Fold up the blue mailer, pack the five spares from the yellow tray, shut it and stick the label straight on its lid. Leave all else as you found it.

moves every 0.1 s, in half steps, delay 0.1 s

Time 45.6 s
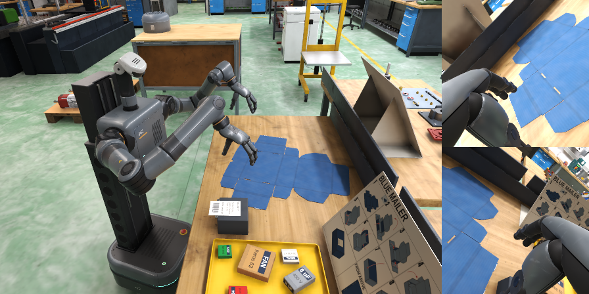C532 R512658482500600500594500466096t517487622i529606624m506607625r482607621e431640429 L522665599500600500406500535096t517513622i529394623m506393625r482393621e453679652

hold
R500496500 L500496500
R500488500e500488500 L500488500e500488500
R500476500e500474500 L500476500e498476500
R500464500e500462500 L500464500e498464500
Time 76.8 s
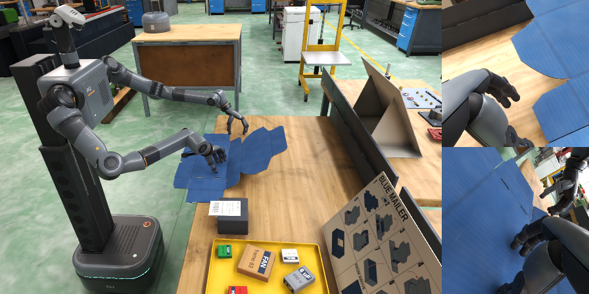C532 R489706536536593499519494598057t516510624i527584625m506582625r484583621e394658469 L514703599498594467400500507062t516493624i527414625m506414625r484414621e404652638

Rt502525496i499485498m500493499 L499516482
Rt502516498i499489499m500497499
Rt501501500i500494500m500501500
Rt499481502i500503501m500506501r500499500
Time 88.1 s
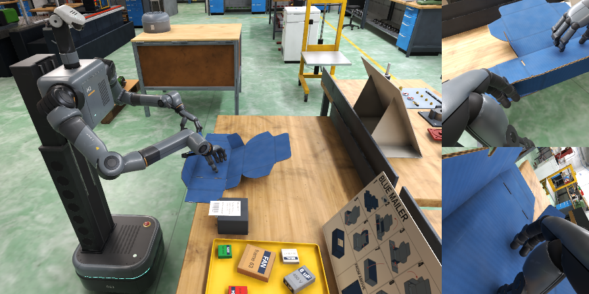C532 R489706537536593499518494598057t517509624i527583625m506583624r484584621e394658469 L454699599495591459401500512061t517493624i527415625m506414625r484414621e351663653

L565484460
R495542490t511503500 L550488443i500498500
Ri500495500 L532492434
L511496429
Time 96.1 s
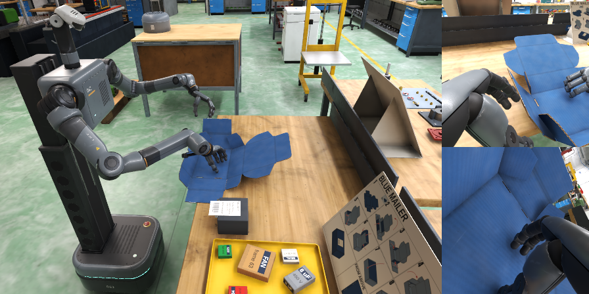C532 R489706537536593499519494598060t516508623i527585625m506586624r484586621e394658469 L470671609493580440401500512056t517490623i527416624m506417625r484416621e364654661

Rt504494500i500504500 L517428489506512494500
R492534495t504494501i500504501 L520462471511522489500
Rt505494501i500504501 L523492459513530487500
L523502457513532485500
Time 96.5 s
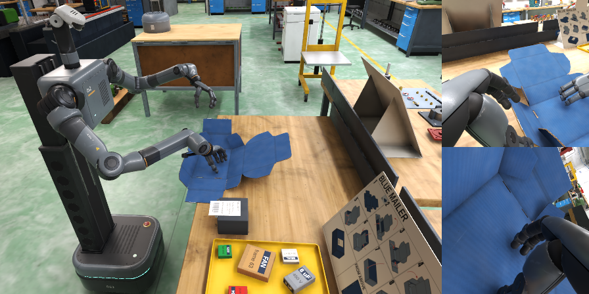C532 R489706537536593498519494598061t516507624i527585625m506586624r484586621e394658469 L473661604491584447404506527056t517490623i527417624m506417625r484416621e373650662

R492522495 L523504459513532485500
R492504495t503498500i500502500 L523504459515532485500
R492480493498504506500t500510500i500494500m500497500 L521504459515532485500
R493454487502510504500t500526497i499485498m500493499 L517502459513532483500
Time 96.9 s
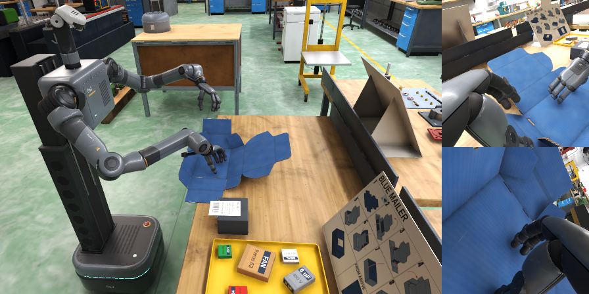C532 R488705536533594497521496598062t519507624i527586625m506585624r484586621e393657468 L477662596489591459414512550056t517490623i527417624m506417625r484416621e382648660

R489424479506518504500t501539492i498478497m500489498 L515500459513532483500
R484410471510524507500t499492500i501506500m500503501 L515500459513532483500
R484410465513528509500t498479502m500507501 L515502459513532485500
R489424459513532511500 L515502459513532485500
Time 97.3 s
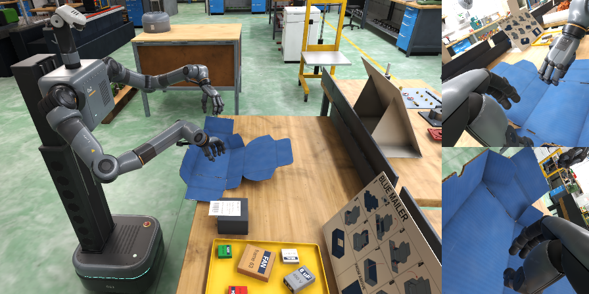C532 R485687530529596498537491593048t517518624i527581625m506583625r484586621e390656461 L481663588492595471431516570056t517490623i527417624m506417625r484416621e391647656

R493444451513532511500 L517502459513532483500
R500468446515532511500 L517502459513530483500
R502488440515532513500 L515504459513530485500
R504496438515532513500 L515510457515532485500
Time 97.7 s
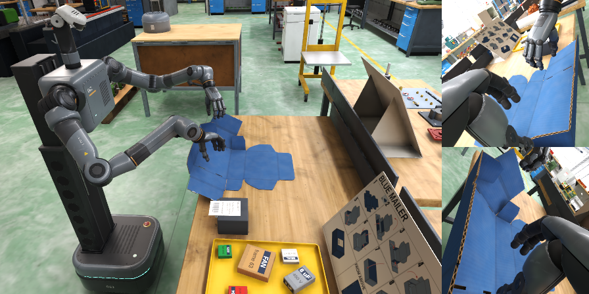C532 R484679519520598503559485580061t516508624i527586625m506586625r484586621e386657457 L484663579498598481451515586056t517490623i527417624m506417625r484416621e400644650

R506496438515532511500 L513524457515532483500
R506496438515532511500 L511540455515530483500
R504496438515532511500 L507558450515530485500
R504498438515532513500 L505572448515532485500
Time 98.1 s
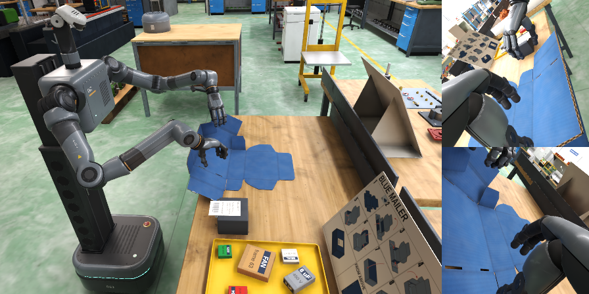C532 R485678506513599511577483561061t516508624i527586625m506586625r484586621e381658454 L487672570507599492474509596056t517490623i527417624m506417625r484416621e407644643

R504498438515530513500 L503582448517530485500
R504498438513530511500 L505588448517528485500
R508502442513532511500 L503594458513522487500
R513508449515532511500 L502596472507514492500
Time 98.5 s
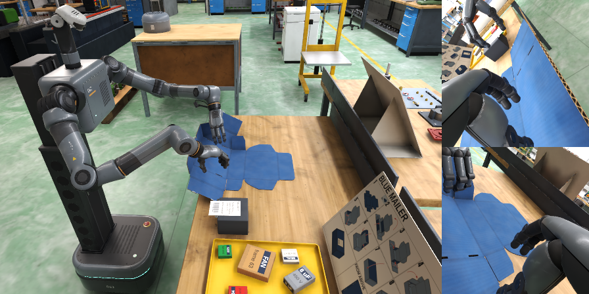C532 R487678493508598519590485540061t516508624i527586625m506586625r484586621e378658452 L488690559516599501495499600056t517490623i527417624m506417625r484416621e410648634

R523518459515532511500 L499588488502508496500
R532528472515532513500 L500570496
R541538481515532513500 L498552498
R549546485513532511500 L500536498
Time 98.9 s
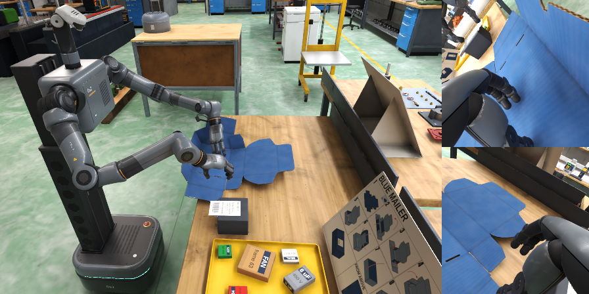C532 R493683486504595530598491516061t516508624i527586625m506586625r484586621e380659455 L488706557518598502499499600056t517490623i527417624m506417625r484416621e409652629

R551548489513532511500 L500530502
R549548491513530511500 L500530504
R545542493511526509500 L500534504i500499501
R538536495508520507500 L500534504
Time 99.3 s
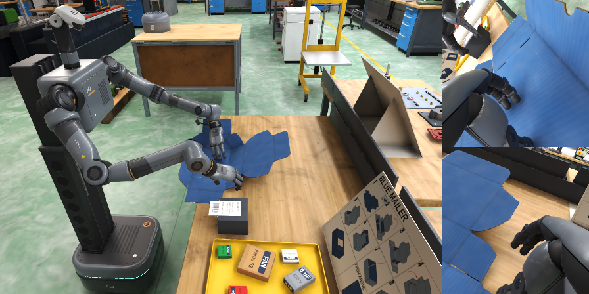C532 R503692484504592539600498494061t516508624i527586625m506586625r484586621e388659462 L488707557519598499499501600055t517490623i527419624m506417625r484416621e409652628

R526524496504512502500 L500534506
R514514497502506500500 Li500496501
R506504498 Li500496502
Li500495502
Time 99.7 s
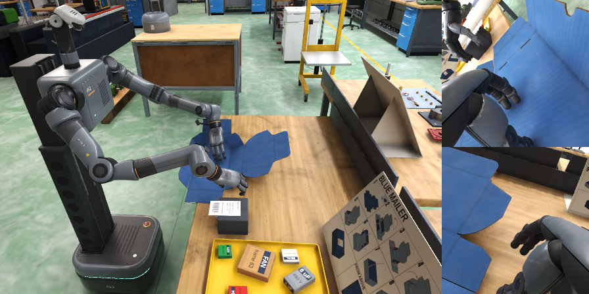C532 R505695484505591541599500488061t516508624i527586625m506586625r484586621e389659464 L488707556519598498499502600055t517490623i527420624m506417625r484416621e408653628

hold
Li501494501
Li501494501
R510508499 Li501493501
R512510499
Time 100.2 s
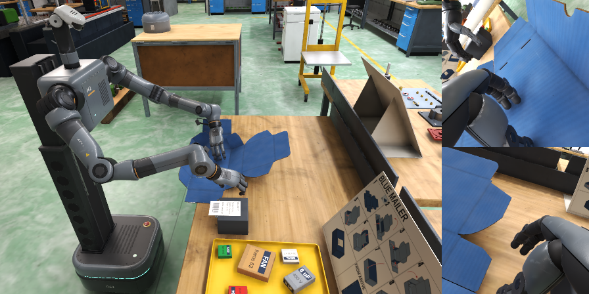C532 R505695484505591540599499488061t516508624i527586625m506586625r484586621e390659464 L488707557519598498499503600055t517490623i527419625m506417625r484416621e408653629

Li501492500
hold
hold
hold
R507518513496498502500 L500534504508498503500i501492501
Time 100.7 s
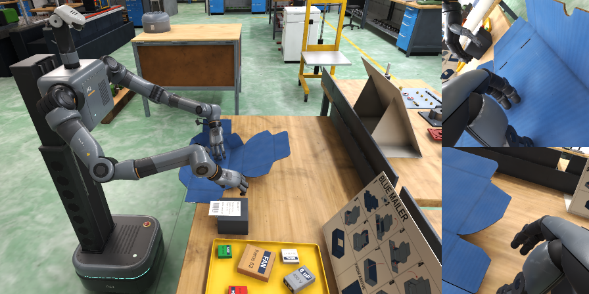C532 R506695484505591540599499488061t516508624i527586625m506586625r484586621e390659465 L488707557519598498499503600055t517490623i527418624m506417625r484416621e408653629

R508532529490498503500 L500534504504498502500
R509540541486498503500 L500534504502500502500
R507542541486498503500 L500534504502500502500
R504536534 Li501492500
